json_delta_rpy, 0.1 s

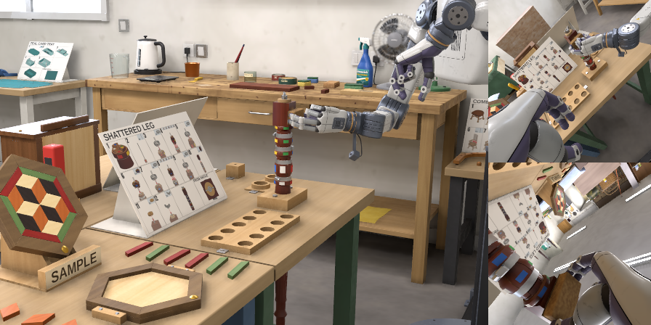R 561 -80 253, 76 -63 19, 64 77 1, 64, tips 15 5 124, 24 84 125, 6 84 125, -10 43 56, -22 42 51. L 399 327 371, 0 0 -100, -62 79 0, 31, tips 13 -24 124, 21 -74 125, 4 -67 125, -10 -42 57, -22 -41 51. Base. Camera 1134 1827 587, -21 -95 -23, -98 21 0

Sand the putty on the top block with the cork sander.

{"right": {"position": {"x": 0.8, "y": -0.2, "z": 9.5}, "grip": 0.52}, "left": {"grip": 0.33}}
